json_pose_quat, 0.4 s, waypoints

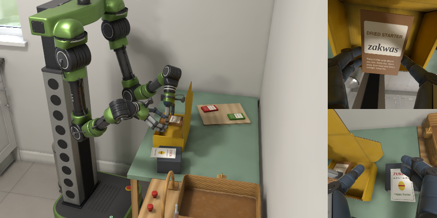R 491 -186 1017, 77 34 -54, 34 -94 -10, 70, tips 0 -44 145, 12 43 147, -12 43 147. L 456 12 919, 0 1 -100, 12 -99 -1, 69, tips 0 43 145, 12 -44 147, -12 -44 147. Base. Camera 954 -1569 1905, -27 83 -49, 95 32 1
{"right": {"position": [0.491, -0.186, 1.017], "rotation": [0.126, -0.869, -0.127, -0.461], "gripper": 0.070, "thumb": [0.000, -0.044, 0.145], "index": [0.012, 0.043, 0.147], "middle": [-0.012, 0.043, 0.147]}, "left": {"position": [0.456, 0.012, 0.919], "rotation": [0.004, -0.998, -0.061, 0.002], "gripper": 0.069, "thumb": [0.000, 0.043, 0.145], "index": [0.012, -0.044, 0.147], "middle": [-0.012, -0.044, 0.147]}, "base": [0.000, 0.000, 0.000]}

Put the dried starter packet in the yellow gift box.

{"right": {"position": [0.492, -0.186, 1.017], "rotation": [0.125, -0.869, -0.127, -0.461], "gripper": 0.069}, "left": {"position": [0.457, 0.012, 0.873], "rotation": [0.004, -0.998, -0.060, 0.001], "gripper": 0.055, "thumb": [0.000, 0.029, 0.143], "index": [0.012, -0.031, 0.146], "middle": [-0.012, -0.031, 0.146]}}
